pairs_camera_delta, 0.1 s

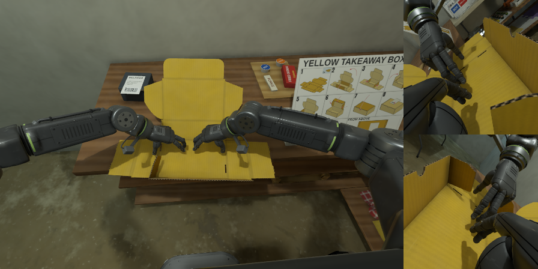R 25 50 650, -3 59 81, -98 -17 8, 78, tips 10 -6 103, 20 89 104, 6 80 107, -8 34 56, -18 33 50. L -112 55 654, 4 60 80, -98 16 -7, 81, tips 13 11 103, 20 -88 104, 6 -90 105, -8 -33 56, -17 -32 51. Base. Head -5 53. Camera 1417, 0 -59 -81

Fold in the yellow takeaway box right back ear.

R: position x=+16 y=-23 z=-44 rotation rx=+0.4 ry=+1.1 rz=+2.3 grip=+2 thumb thumb_x=+3 thumb_y=-4 thumb_z=+0 middle middle_x=-1 middle_y=+8 middle_z=-2 ring ring_x=+0 ring_y=+0 ring_z=+0 little little_x=+1 little_y=+0 little_z=+0 | L: position x=+12 y=+4 z=+10 rotation rx=+0.3 ry=+0.0 rz=+0.7 thumb thumb_x=+0 thumb_y=+0 thumb_z=+1 index index_x=+0 index_y=-1 index_z=+0 middle middle_x=-1 middle_y=+0 middle_z=+1 ring ring_x=+0 ring_y=+0 ring_z=+0 little little_x=+0 little_y=+0 little_z=+0 | base forward=+0 left=+0 turn_left=+0.0
